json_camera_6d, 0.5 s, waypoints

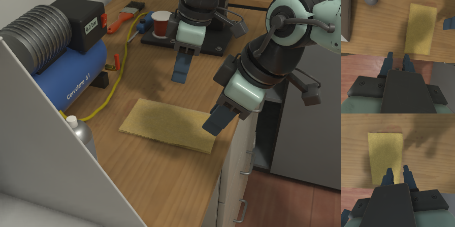R 20 -87 800, -20 74 64, 12 -63 77, 27. L 76 10 642, -38 56 74, 40 -62 68, 27. Camera 541, -2 -77 -63
{"right": {"position": [0.020, -0.087, 0.800], "rotation": [-0.973, -0.231, -0.031, 0.125, -0.628, 0.768], "gripper": 0.027}, "left": {"position": [0.076, 0.010, 0.642], "rotation": [-0.837, -0.548, -0.007, 0.399, -0.619, 0.677], "gripper": 0.027}}

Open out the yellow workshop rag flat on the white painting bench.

{"right": {"position": [-0.082, -0.014, 0.780], "rotation": [-0.930, -0.341, -0.136, 0.119, -0.630, 0.768], "gripper": 0.027}, "left": {"position": [0.057, 0.019, 0.733], "rotation": [-0.610, -0.783, -0.124, 0.559, -0.536, 0.632], "gripper": 0.027}}
